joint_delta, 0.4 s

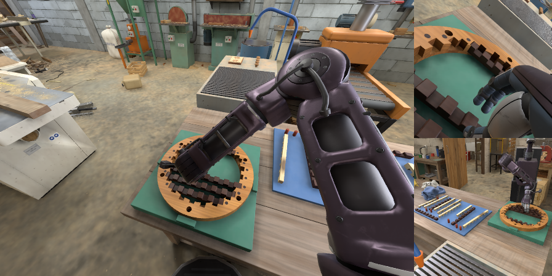R joints 114 4 -126 122 60 -71 143, 425 41 87, 2 9 -100, 97 -25 0, 26, tips 14 19 104, 20 58 106, 5 56 105, -9 36 47, -18 35 43. Torso joints 591. Base. Camera 133 1 536, 71 1 -70, 2 -100 0

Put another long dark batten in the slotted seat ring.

R516508513505520498486499t499502500i500500500m500502500r500498506l500499505 B500500500
